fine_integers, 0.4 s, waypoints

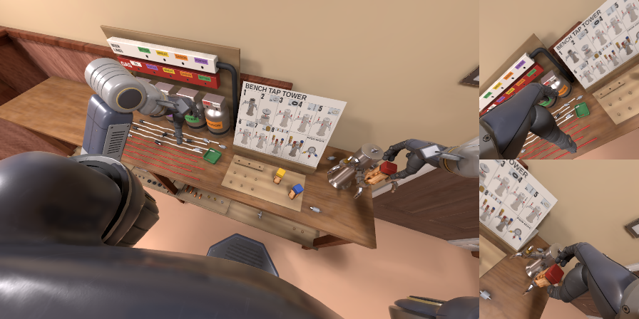R 476 -330 1089, 0 0 -100, 99 10 1, 49, tips 16 15 125, 24 78 126, 6 79 125, -10 40 66, -21 39 59. L 382 295 1131, 0 0 -100, -100 0 0, 96, tips 15 12 123, 21 -106 124, 4 -106 125, -13 -107 122, -28 -104 102. Base. Camera 98 23 1506, 50 18 -85, 33 -94 0
47628,-33001,108905,21023,23327,87,4864,1553,1486,12464,2373,7840,12586,635,7860,12548,-976,4003,6556,-2150,3878,5931,38181,29473,113073,22194,-22203,-14,9600,1504,1198,12309,2111,-10565,12424,400,-10619,12530,-1254,-10690,12154,-2815,-10437,10222,0,0,0

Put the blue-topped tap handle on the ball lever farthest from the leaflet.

47270,-31691,111647,20723,23610,83,4850,1537,1500,12464,2376,7824,12586,630,7790,12543,-984,4063,6532,-2138,3870,5961,38164,29473,113086,22198,-22207,-25,9600,1504,1198,12309,2111,-10565,12424,400,-10619,12530,-1254,-10690,12154,-2815,-10437,10222,9,0,1
